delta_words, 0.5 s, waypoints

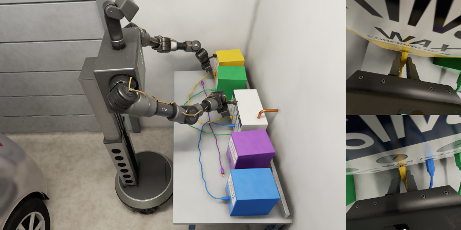R 322 1176 1012, 44 90 0, 0 0 -100, 17. L 262 1174 1475, 44 90 4, 8 1 -100, 17. Base. Camera 1234, -3 75 66, 100 4 0

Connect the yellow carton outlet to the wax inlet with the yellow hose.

R right 16 down 1 away 1 tipright 1 close 17 L right 16 away 2 tipright 1 close 17 B500500499
